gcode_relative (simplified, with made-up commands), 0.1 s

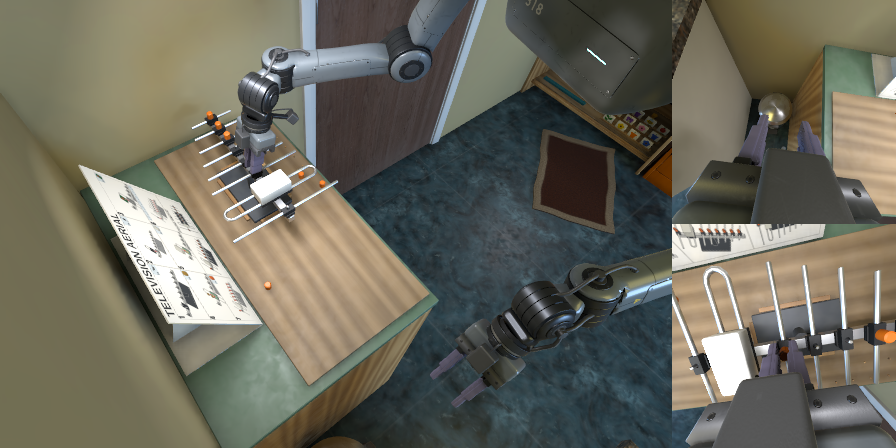R 510 -332 143, 20 5 -98, 22 -98 0, 15. L 371 317 207, 63 11 -77, 17 -99 0, 44. Base. Camera 642 371 967, -25 -48 -84, -91 42 4

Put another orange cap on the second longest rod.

T1 G91 G1 X0.0 Y0.0 Z0.0 A0.0 B0.0 C0.0 S29.8
